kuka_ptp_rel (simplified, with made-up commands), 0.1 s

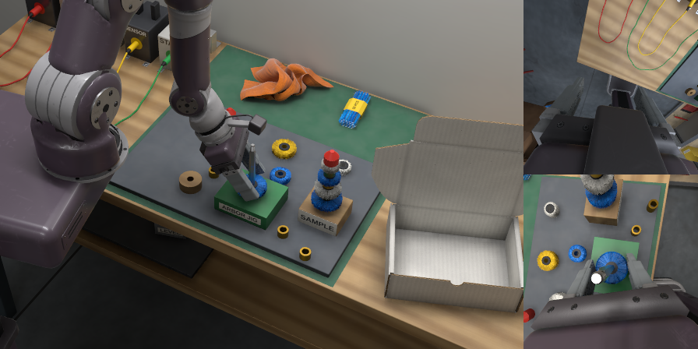R joints 15 33 61 89 -116 31 5, 331 -369 76, 6 -50 -87, -99 -12 0, 56. L joints 8 26 7 102 0 45 -8, 458 243 317, 0 0 -100, 0 -100 0, 94. Torso joints 831. Base. Camera -748 -676 1229, 68 18 -71, 29 -96 3

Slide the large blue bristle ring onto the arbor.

R: PTP_REL {A1 -0.02, A2 0.00, A3 0.06, A4 -0.01, A5 -0.02, A6 0.09, A7 0.06}
R: GRIP(67.8)
